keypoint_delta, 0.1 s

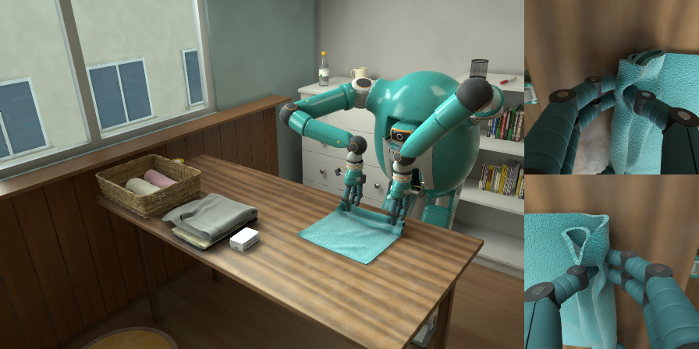R 290 766 1414, -8 99 -9, 68 11 73, 5, tips 0 -22 145, 12 0 146, -12 0 146. L 425 765 1294, -7 99 -7, -67 -10 -73, 5, tips 0 21 144, 12 0 145, -12 -1 146. Base. Camera 1557, -2 40 92, 100 6 0

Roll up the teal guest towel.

R506498505506501509500499502t500509498i500493497m500494498 L506499507508501508502499501t500493498i500506498m500507497 B500500500
